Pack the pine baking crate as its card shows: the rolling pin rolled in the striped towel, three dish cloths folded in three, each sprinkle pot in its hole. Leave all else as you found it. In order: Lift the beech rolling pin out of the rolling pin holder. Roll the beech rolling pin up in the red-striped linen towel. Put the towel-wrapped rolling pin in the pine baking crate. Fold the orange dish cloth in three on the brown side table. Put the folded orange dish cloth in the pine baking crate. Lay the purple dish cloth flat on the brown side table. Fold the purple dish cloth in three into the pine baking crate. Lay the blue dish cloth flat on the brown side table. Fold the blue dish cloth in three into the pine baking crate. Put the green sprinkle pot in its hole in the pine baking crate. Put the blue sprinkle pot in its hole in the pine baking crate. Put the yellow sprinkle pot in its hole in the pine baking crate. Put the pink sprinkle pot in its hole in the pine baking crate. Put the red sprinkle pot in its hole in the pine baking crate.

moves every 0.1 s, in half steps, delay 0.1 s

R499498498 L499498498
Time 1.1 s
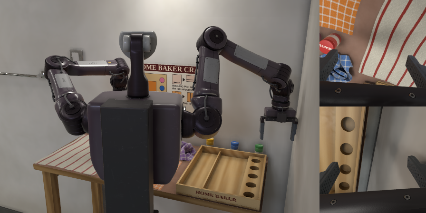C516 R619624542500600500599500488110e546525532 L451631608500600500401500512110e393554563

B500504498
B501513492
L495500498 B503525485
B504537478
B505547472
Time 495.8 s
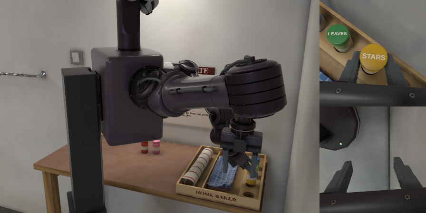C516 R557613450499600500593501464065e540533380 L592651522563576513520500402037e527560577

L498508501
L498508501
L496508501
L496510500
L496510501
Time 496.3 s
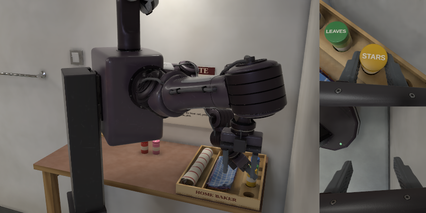C516 R557613450499600500593501464065e540533380 L592654522563576513520500402037e527561577

L496508501
L498506501
L498508501
L498508501
L496508500
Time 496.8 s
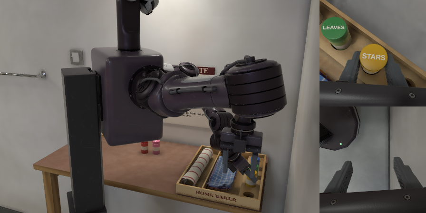C516 R557613450499600500593501464065e540533380 L592657522563576513520500402037e527563576

L496506500
L496504501
L498502501
hold
hold
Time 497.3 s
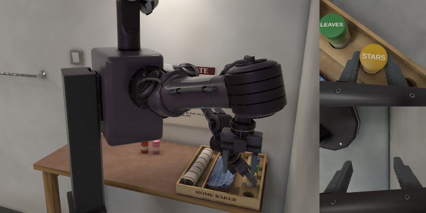C516 R557613450499600500593501464065e540533380 L592659522563576513520500402037e527564576

L496498501
hold
L496498501500500500519
hold
hold
L498498501
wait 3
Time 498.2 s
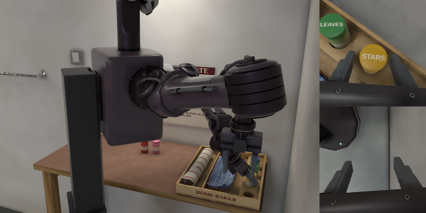C516 R557613450499600500593501464065e540533380 L592658522563577513520500402056e527564576

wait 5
L494494500
L489488500
L482476499
L474466495
L469456493
L467450494e499484509
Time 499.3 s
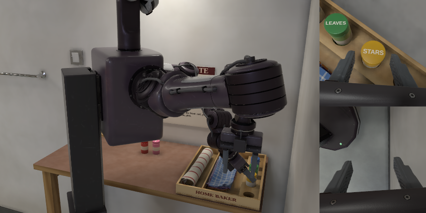C516 R557613450499600500593501464065e540533380 L588654521563577512520500402056e527562578

L467456498e499484507
L468468506501500502500
L468476517500502504500
L468480528500504504500
L467484537500504504500
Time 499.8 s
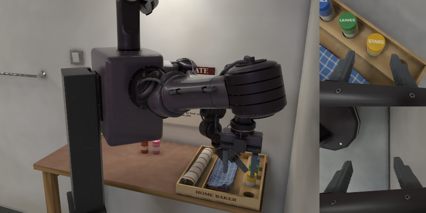C516 R557613450499600500593501464065e540533380 L580643521562577512519500402056e525558582

L470484542500504504500
L471486551500502504500
L470488555500502504500
L471488557498504505500
L472488559498504505500
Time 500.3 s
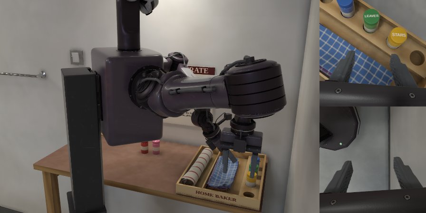C516 R557613450499600500593501464065e540533380 L572640534559580510516500401056e516553596

L471490561500504504500e440476550
L468494560500504504500
L467494558500504504500
L467494556500504504500
L465494553500502506500
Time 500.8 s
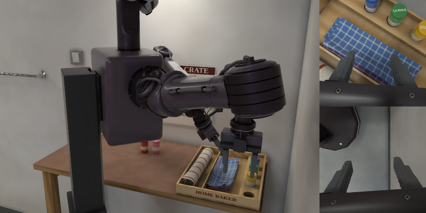C516 R557613450499600500593501464065e540533380 L564637551556583507512500401056e498548610

L464496549499502507500
L462498545498504505500
L459498542500506504500
L458496541500506506500
L458498541500506506500
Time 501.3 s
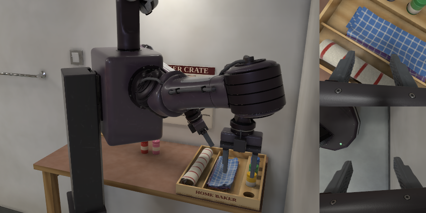C516 R557613450499600500593501464065e540533380 L554637564551586504508500400056e477548619

L456500541500506506500
L456498541500504506500
L454498540500504506500
L453498538500506506500
L453498538499506507500
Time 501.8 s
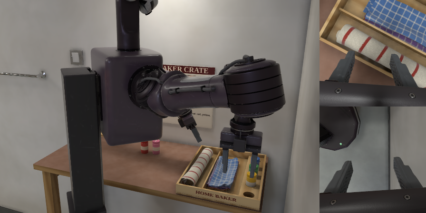C516 R557613450499600500593501464065e540533380 L543636576546589502503501400056e456549621

L453498538499504507500
L452498536500504506500
L451500535501506508500
L451500535501506508500
L451500535500504506500
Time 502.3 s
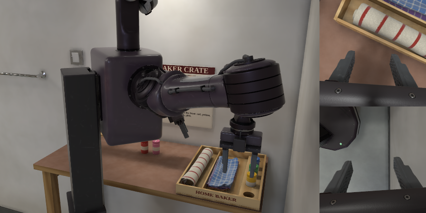C516 R557613450499600500593501464065e540533380 L530636587540592499497500400056e436552617

L450500531500504506500e446520474
L449500529500506506500e453518474
L449500529500506506500e455516473
L443502529500504506500e455512468
L441504530500504506500e450510466
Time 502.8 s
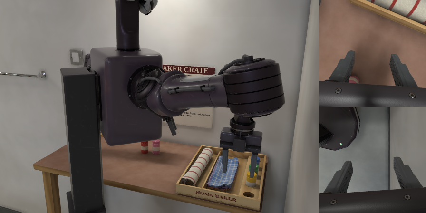C516 R557613450499600500593501464065e540533380 L516636596534594497492500400056e421557610

L435508531500506506500e450508462
L435512531501506504500e453506458
L437516530501504504500e461502462
L443520525500504506500e474504472
L454520520500504506500
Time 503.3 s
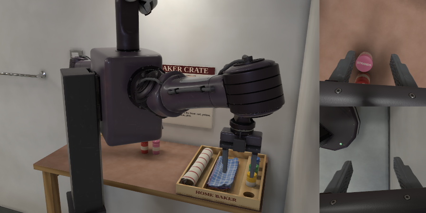C516 R557613450499600500593501464065e540533380 L499639605530595496487500401056e407559598

L472524516502504506500
L486530508501504504500
L501542502
L509554496
L511552496
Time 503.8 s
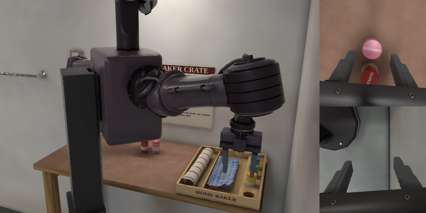C516 R557613450499600500593501464065e540532381 L493648609526597496483500401056e406558598

L509540496
L506526498
L503514497e517490515
L501506497
hold
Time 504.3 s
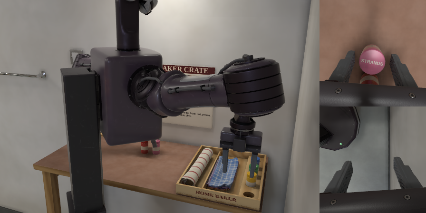C516 R557613451499600500593501464065e540533380 L495658609526597496484500401056e412556604

hold
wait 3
L500498496
hold
hold
hold
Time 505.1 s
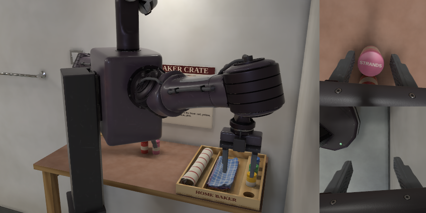C516 R557613450499600500593501464065e540533380 L496658608526596496484500401056e412556604

L498500501500500500497
hold
hold
hold
L499498498500500500497
hold
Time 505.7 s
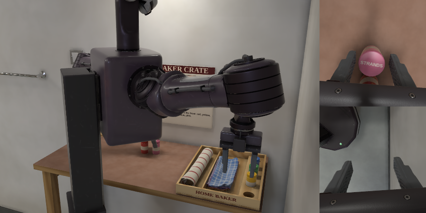C516 R557613450499600500593501464065e540533380 L496659609526597496484500401050e412556604

L500498500500500500497
hold
L497498499500500500497
hold
L499498496500500500497
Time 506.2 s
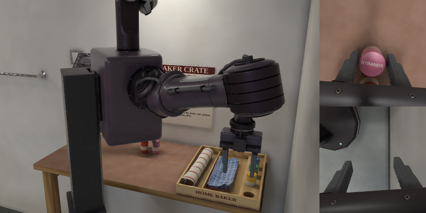C516 R557613450499600500593501464065e540533380 L496659609526597496484500401044e413556604

hold
L499500498500500500497
hold
L497498499500500500497
hold
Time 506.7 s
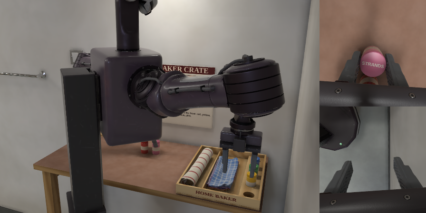C516 R557613450499600500593501464065e540533380 L496659609526597496484500401037e413556604

L499498498500500500497
hold
hold
L497490499
L497480499
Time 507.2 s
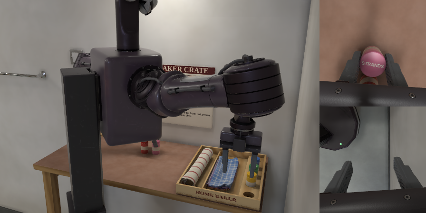C516 R557613450499600500593501464065e540533380 L496658609525597495484500401037e413556604

L499468498
L501454497
L509442494e493506492
L517436493502498499500e499510496
L529442491
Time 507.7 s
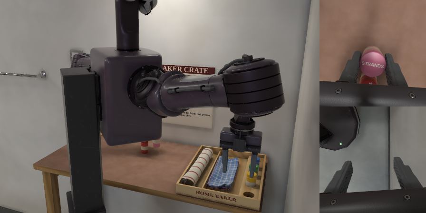C516 R557613450499600500593501464065e540533380 L497646608526597496484500401037e410556602

L538452487500498500500
L546468486498498501500
L548482485500496500500
L552488484500496500500
L557488481500498500500
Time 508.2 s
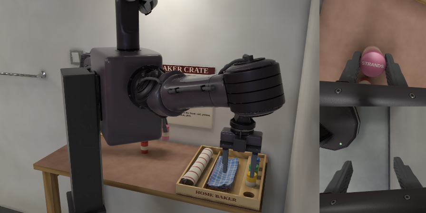C516 R557613451499600500593501464065e540532380 L509637605526597497487500401037e418555608

L561488480500498500500
L562490477500496500500
L565492478
L566492478501498497500
L566494478501496497500
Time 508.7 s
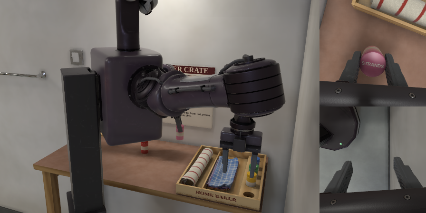C516 R557613450499600500593501464065e540533380 L527635599525597497489500401037e438551618

L566494478
L565494478500498500500e585480509
L563496479500498500500
L562498482500496500500
L561500480
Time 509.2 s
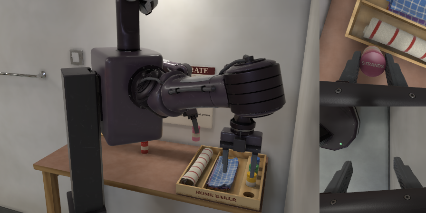C516 R557613450499600500593501464065e540533380 L546634593526597498492500400037e460547621

L561498480499498498500
L562498482501496497500
L562500482
L559502481500498500500
L562502482500498500500
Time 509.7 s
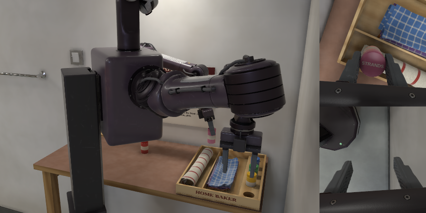C516 R557613450499600500593501464065e540533380 L564635588526597499495500400037e479546618

L562502482500496500500e566498476
L560504482e562496473
L560504482499498498500
L560504482499496498500
L561502484502496499500
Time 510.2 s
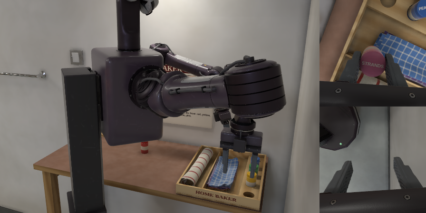C516 R557613450499600500593501464065e540533380 L582636582526597499498499400037e497545611

L560506482502498499500
L562508482499496498500
L562512484
L562516484500496500500
L556520484502494499500
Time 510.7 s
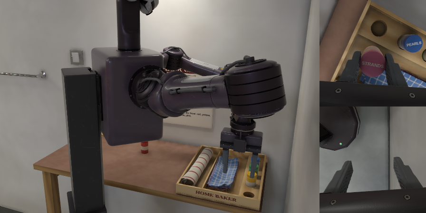C516 R557613450499600500593501464065e540533380 L600640577526597500501499400037e512548600

L550522484
L537526491
L526530494499498498500
L514526497
L504516500
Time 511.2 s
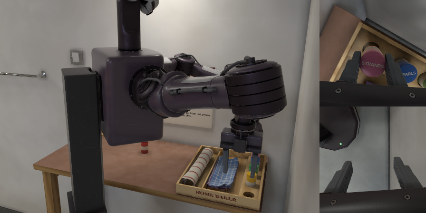C516 R557613450499600500593501464065e540533380 L611648574526597501505500400037e523554586

L501506502
hold
L496498500
hold
hold
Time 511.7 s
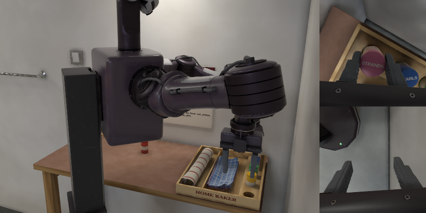C516 R557613450499600500593501464065e540533380 L612649574526596501505500400037e524556584

hold
hold
hold
L493498503
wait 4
L496500501
L496504501
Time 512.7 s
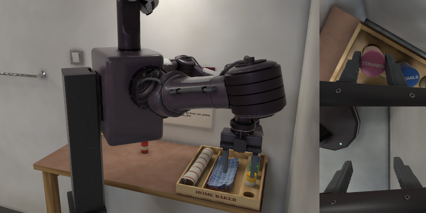C516 R557613450499600500593501464065e540533380 L612649574526596501505500400037e524556584

L496508501
L496508501
L496508501
L496508501
L496508501
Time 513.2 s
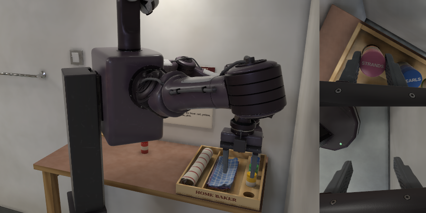C516 R557613450499600500593501464065e540533380 L612652574526597501505500400037e524557584

L496508501
L496508501
L496508500
L496508500
L496508501
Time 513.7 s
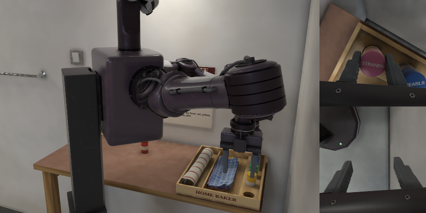C516 R557613450499600500593501464065e540533380 L612654574526596501505500400037e524559583

L496508501
L496508500
hold
L496500501
hold
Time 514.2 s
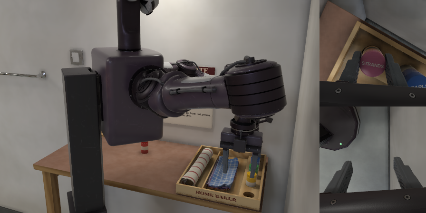C516 R557613450499600500593501464065e540533380 L612657574526596501505500400037e525561582

hold
L496500501500500500519
hold
hold
hold
hold
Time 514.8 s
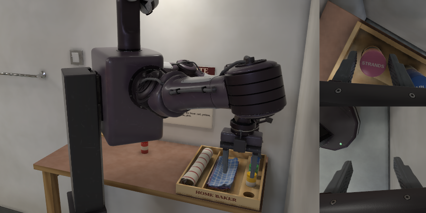C516 R557613450499600500593501464065e540533380 L612657574526597501505500400056e525561582

hold
hold
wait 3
L496490500
L493482499
L489470500
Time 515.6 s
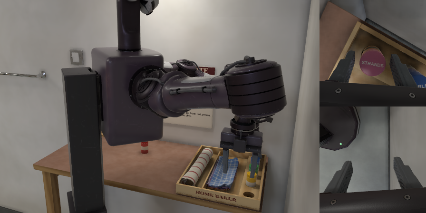C516 R557613450499600500593501464065e540533380 L612656574526596501505500400056e525560582

L485460500
L484448502
L485442500
L479454502
L474470504
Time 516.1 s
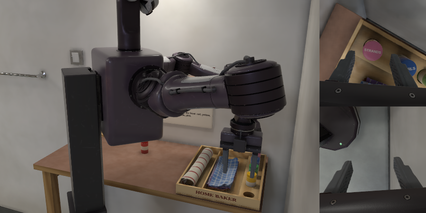C516 R557613450499600500593501464065e540533380 L609644574527596501505500400056e521553588

L464478506500502500500
L454482510
Re505496507 L446484515e466482538
L438484516
L433488516
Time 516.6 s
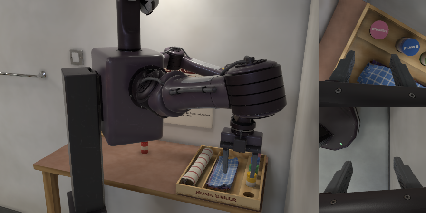C516 R557613450499600500593501464065e540533380 L597638577527596501504500400056e513548598

L432490519501502502500
L432492519
L434494518
L436496517
L440498518
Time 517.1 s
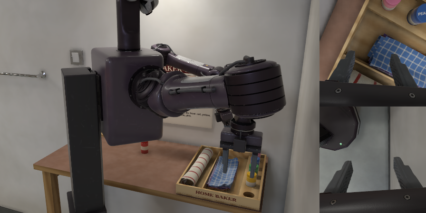C516 R557613450499600500593501464065e540533380 L579636582526597501503501400056e498546610

L442498517498502501500
L442498517
L442500517
L444500516500502500500
L443498514
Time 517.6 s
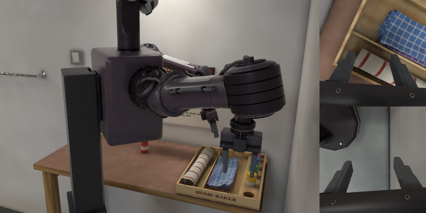C516 R557613450499600500593501464065e540533380 L563636587526597500502500400056e483546617

L441498515
L442500517
L444500516501502502500
L444500516
L444500516
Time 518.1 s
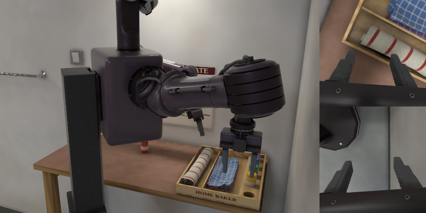C516 R557613450499600500593501464065e540533380 L548636592526597500500500400056e467548621

L444498516500502500500
L442498517
L442498517
L443498514
L445500513500502500500
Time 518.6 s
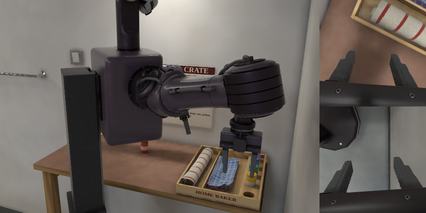C516 R557613450499600500593501464065e540533380 L532636597526597500500500400056e449550620

L444500516
L444498516
L443498514
L443500514500502500500e439514471
L443500514e437518467
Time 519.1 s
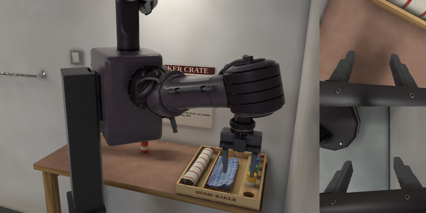C516 R557613450499600500593501464065e540533380 L517636602526597500498500400056e430553615

L443500514e445518464
L441500513
L436502513
L432504514500502500500
L428506514
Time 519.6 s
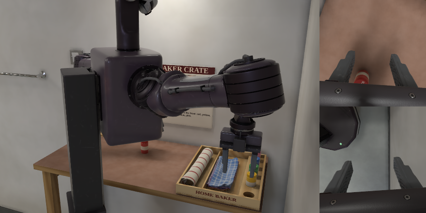C516 R557613450499600500593501464065e540533380 L500636606526597499497500400056e412557604

L428508514e448506441
L432512514e459506445
L438514512e465502450
L445516509
L455518507500502500500
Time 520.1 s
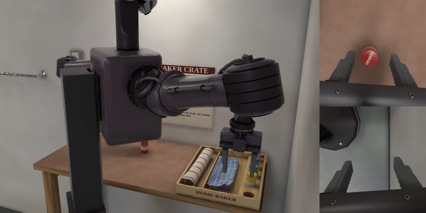C516 R557613450499600500593501464065e540532380 L482640611526597499497500400056e397558587

L472522505
L488528503
L500542500501500502500e510508515
L510552498e516514524
L513550499e516512524
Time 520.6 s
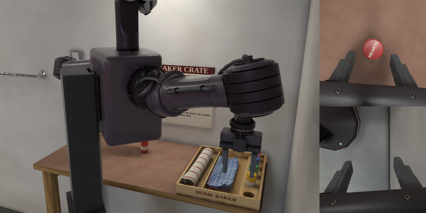C516 R557613450499600500593501464065e540533381 L478649612525597499495500400056e396558585

L510542498e512508519
L506528498
L502514499
L501506497
hold
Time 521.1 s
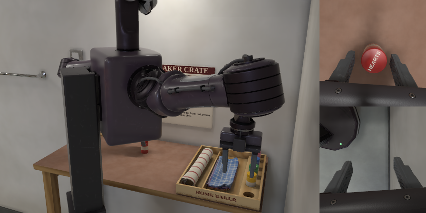C516 R557613450499600500593501464065e540533380 L480658612525597499496500400056e399560589

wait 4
L501498497
hold
hold
hold
L499498498500500500497
hold
hold
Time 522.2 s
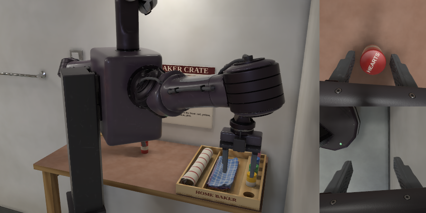C516 R557613450499600500593501464065e540532380 L481658612525597499496500400056e399560590

hold
L497500499500500500497
hold
L499498498500500500497
L499498498
